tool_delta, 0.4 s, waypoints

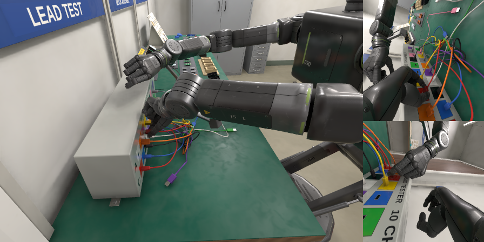R -177 236 532, -83 42 -37, 21 -37 -90, 6, tips 17 32 106, 18 62 108, 6 43 74, -10 40 66, -21 39 59. L -96 335 445, -58 81 1, 3 4 -100, 2, tips 17 -35 124, 16 -59 125, 7 -45 62, -10 -43 56, -22 -41 51. Base. Camera 431, -1 56 83, 100 2 0

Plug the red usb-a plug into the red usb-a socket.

R500500501500500500499t500499500i500500500m500500500r500500500l500500500 L495501504500499500498t501472488i505526487m500500500r500500500l501500500 B500500500
